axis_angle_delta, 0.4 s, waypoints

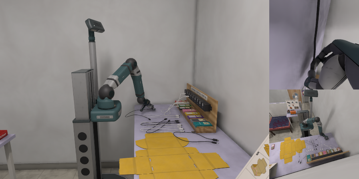R 456 460 16, 80 12 -58, -15 99 0, 5, tips 18 33 107, 18 60 108, 6 45 62. Base. Camera 285 -1303 580, -2 98 -20, 100 1 -3

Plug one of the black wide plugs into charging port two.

position: 0.7 0.1 -1.4; rotation: -0.04 -0.43 -0.90 0.4; gripper: 0.0; thumb: 0.0 1.0 -0.5; index: 0.1 -0.9 -0.5; middle: 0.0 -0.1 0.0
base: 0.0 0.0 0.0
